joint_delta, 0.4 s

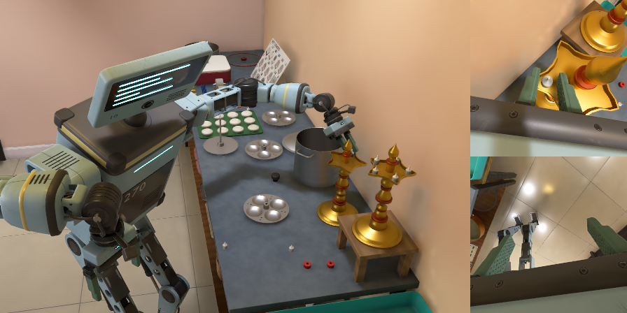R joints 16 122 21 118 123 -85 35, 373 -374 383, 0 0 -100, 0 -100 0, 110. L joints 91 84 -66 77 -74 50 -28, 563 612 270, 69 -16 -71, -25 -97 -2, 27. Torso joints 437. Base. Camera 994 -837 1169, -46 71 -54, 84 55 0

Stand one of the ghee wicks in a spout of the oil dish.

R499500500499500500499500 L570465548454453629498506 B500500500
